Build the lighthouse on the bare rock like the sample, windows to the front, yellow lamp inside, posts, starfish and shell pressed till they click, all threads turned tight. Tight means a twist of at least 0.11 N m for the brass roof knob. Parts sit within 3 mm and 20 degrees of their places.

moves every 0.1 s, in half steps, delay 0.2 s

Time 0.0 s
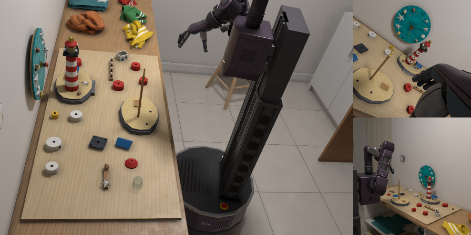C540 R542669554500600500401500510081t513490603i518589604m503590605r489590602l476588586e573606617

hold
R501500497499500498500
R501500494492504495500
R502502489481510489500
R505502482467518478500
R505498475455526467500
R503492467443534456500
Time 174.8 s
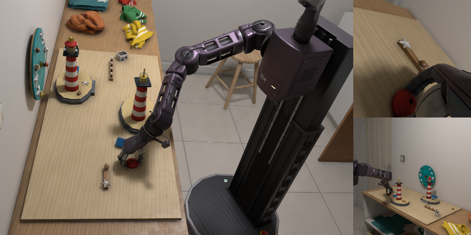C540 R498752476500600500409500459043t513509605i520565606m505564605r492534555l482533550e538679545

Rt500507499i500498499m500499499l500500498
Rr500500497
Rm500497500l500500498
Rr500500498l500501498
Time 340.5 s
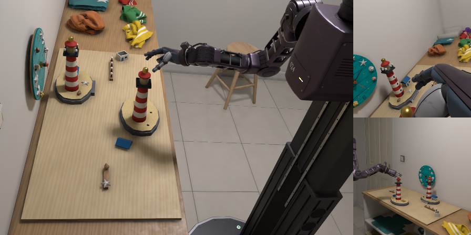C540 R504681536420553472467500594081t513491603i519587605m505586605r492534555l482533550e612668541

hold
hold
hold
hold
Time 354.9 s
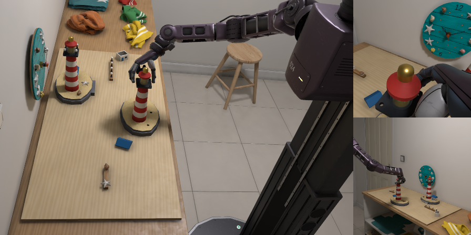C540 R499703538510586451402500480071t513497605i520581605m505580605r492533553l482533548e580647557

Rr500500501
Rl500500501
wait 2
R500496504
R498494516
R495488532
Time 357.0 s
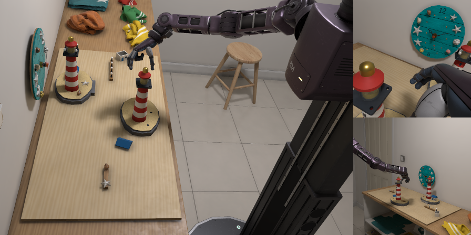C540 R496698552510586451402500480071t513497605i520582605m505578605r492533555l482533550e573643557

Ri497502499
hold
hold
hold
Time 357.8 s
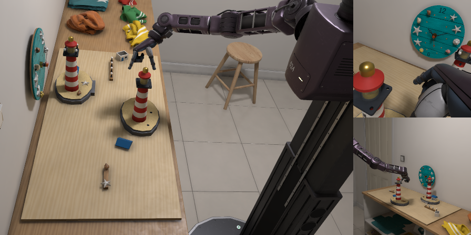C540 R496698552509586451402500481056t513492604i513584605m505537563r492533555l482533550e574643557

R511452476496540500500t500512500i500490500
R510450475496542500500t500512500i500489500
R509452473494542502500t500509500i500495500
R510456472494542502500t500502500i500496500
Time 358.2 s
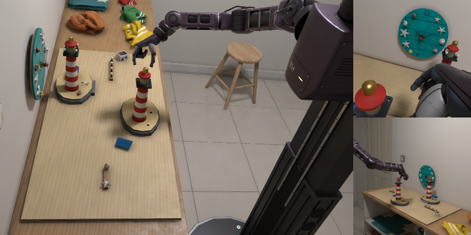C540 R497690549497586448400500506029t513510605i513567605m505536563r492533555l482533550e588637567

R512464466494542502500t500502500
R513470461494542502500i500497500
R511482455494542502500t500509498i500490498m500500498r499501499l500500499
R511492455494540502500t500505499i500495499m500500499r499500500l500501500
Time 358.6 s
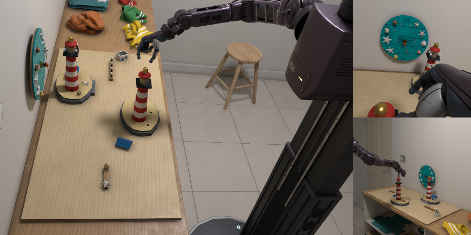C540 R499682545483584449405500530021t513516605i513562605m505536563r492533555l482533550e593630572

R509500463497534502500t500499500i500502500r500500501l501500500
R507502474498524501500t500497501m500500501l500500501
R503502486498514501500i499504501
R501500494t500499500
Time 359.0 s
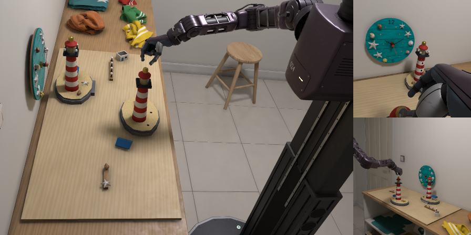C540 R501680536468582452417500556015t513520604i513558605m505536562r492534555l482533550e598642567

hold
hold
R501500497502504499500
R498502497502508499500
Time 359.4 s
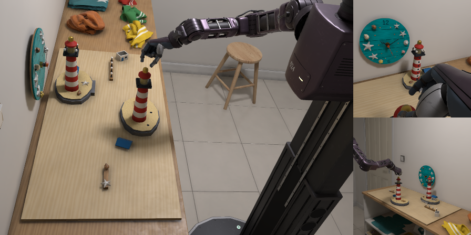C540 R501680535466581453419500559018t513518604i512561606m505536562r492534556l482533550e598643567

hold
hold
hold
R502502499494502506500t500501500i500498500e508502502
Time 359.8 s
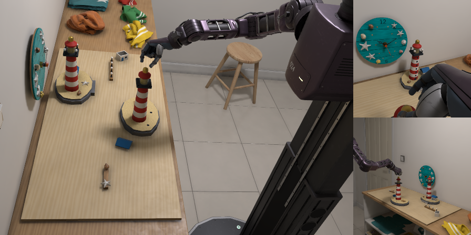C540 R500681535465582455421500562018t513518604i512561606m505536562r492534556l482533550e598645565

R503506498489506509500t500506499i501492498m500500499r500500499l500500499
R505510497482510516500t500501500i500498500m500501500r499500500
R505512497477514520500i500501500m500500501
R504516500475516524500m500500501
R504516500475516524500l501500500
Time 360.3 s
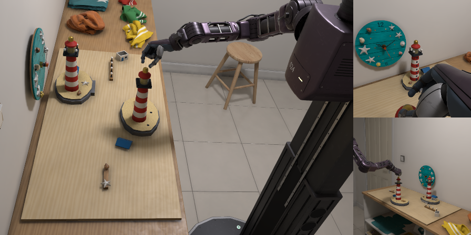C540 R500682535456575450424500565014t513521604i513557605m505537562r491534555l482533550e603650563

R504522500478514521500r501500500
R503528498483512518500
R503528498490508514500
R501522497494504509500
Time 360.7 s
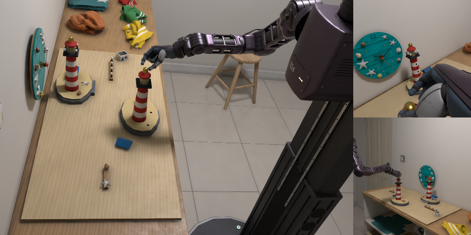C540 R501685535441558444431500573016t512519604i513559605m505536563r492534555l482533550e610659554

R501514497
hold
hold
hold
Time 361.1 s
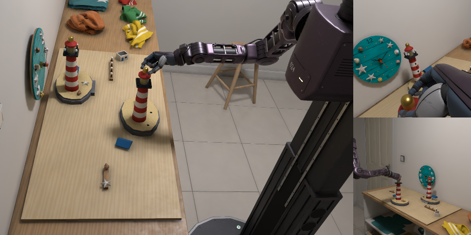C540 R501689535437553443433500574016t512519604i513559605m505536563r492534555l482533550e611662551

R499498498
Rt500505500i500495500
R498498497
Ri500495500
R501498497t500504500i500495500
hold
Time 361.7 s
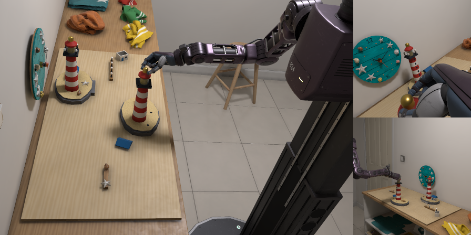C540 R501689535437553443433500574011t513523604i513556605m505536563r492534555l482533550e611662551

Rt501500500i500498500
Rt501507498i502491497m500500499r500500499
Rt501514495i502484494m500500497r500500497l500500498
R501500497500504500500t501518493i503481492
R501498494500514500500i503482493m500500497
R503498493500528500500t502518494i503481493m500500497r500500498l501500498
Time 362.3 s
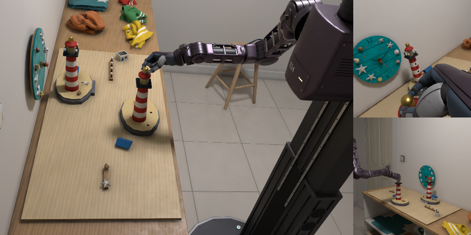C540 R501689535437553443433500574006t513525604i513552605m505537561r492534554l482533549e611662551

R503498493500536500500r500500498
R503500493500538500500m500500497r500500498l500500498
R503500493500538500500t504517494r500500498l500500498e495540401
R502500496500536500500
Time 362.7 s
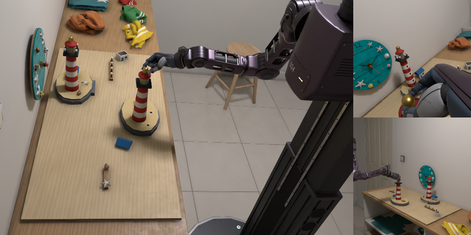C540 R501689535428553456448500585006t511526604i513553606m505537558r492533551l483533546e612670539

R502500496500524500500m500500498r499501498l500501498
R504500500501512502500t503513497i503486495
Rt500504499i501496499m500500499r500500501l500500501
Rt499499500i500503500m500500501
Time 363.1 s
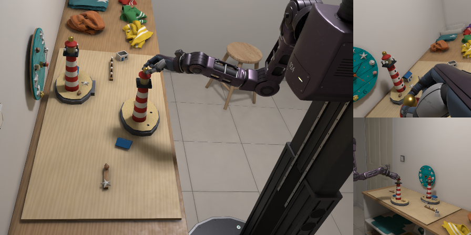C540 R500689534420553470465500594005t512527603i513552605m506537555r492534549l482534544e611676522

Rt498497499i498505500
Rt499495500i499506500
Rt500494500i500505500m500500504r500500502l500500501
Ri500503500m500500504r500500503l500499503
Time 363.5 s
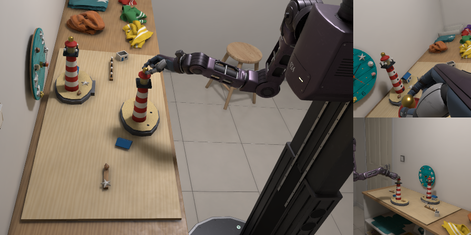C540 R501689535420552471466500594012t511523604i512557606m506537555r492534550l482533545e611676521

Rt501499501i500501500m500500505r500500503
Ri500499500r500501503l500500503
Rr500500502
Rt501500500m500500502
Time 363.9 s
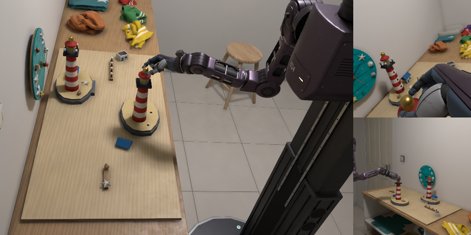C540 R501689535420552471466500594016t512519605i513560606m506537561r492534554l482533549e611676521

hold
Rr499500501
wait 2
R498500497
Rt500505500i500493500
hold
Rt500505500i500493500
